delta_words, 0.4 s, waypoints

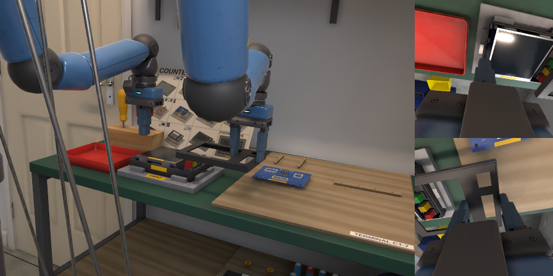R 107 255 857, -1 100 1, 89 1 -45, 56. L -165 245 1009, 0 100 0, 89 -1 -46, 0. Base. Camera 357, 1 25 97, 100 -4 0

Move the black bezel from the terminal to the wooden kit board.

R right 86 down 8 near 51 tipaway 0 close 10 L left 1 down 23 tipaway 0 B500500500
